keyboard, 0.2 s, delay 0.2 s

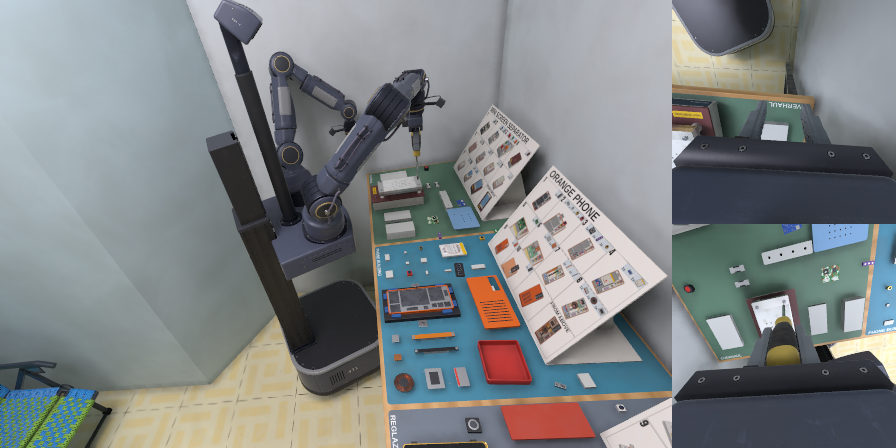R 200 517 1149, 0 100 0, -16 0 -99, 29. L -26 644 1398, 0 100 0, 4 0 100, 44. Base. Camera 766, -11 57 81, 98 19 0

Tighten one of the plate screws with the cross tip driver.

R> f4 x29
